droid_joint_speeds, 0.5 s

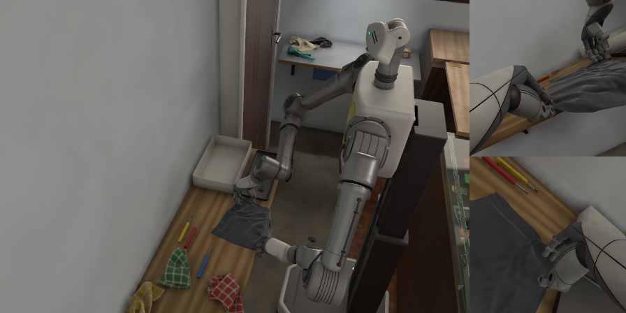R joints 42 21 -92 98 12 -79 101, 473 26 27, -15 0 -99, 99 0 -15, 34, tips 15 26 134, 25 76 135, 7 76 135, -11 76 131. L joints 6 56 -88 96 -78 -61 148, 346 234 15, 49 -24 -84, -87 0 -50, 0, tips 17 -44 135, 22 -57 136, 8 -52 136, -11 -51 132. Torso joints 905. Base. Camera 178 1222 1371, 21 -72 -66, -96 -29 1

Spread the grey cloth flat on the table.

[0.03, -0.04, -0.01, -0.12, 0.03, 0.08, -0.01, 0.67, 0.000, 0.000, 0.000, 0.000, 0.000, 0.000, 0.000, 0.000, 0.000, 0.000, 0.000, 0.000, 0.00, 0.00, 0.00, -0.01, 0.00, 0.00, 0.01, 1.00, 0.000, 0.000, 0.000, 0.000, 0.000, 0.000, 0.000, 0.000, 0.000, 0.000, 0.000, 0.000, 0.002, 0.000, 0.000, 0.000]
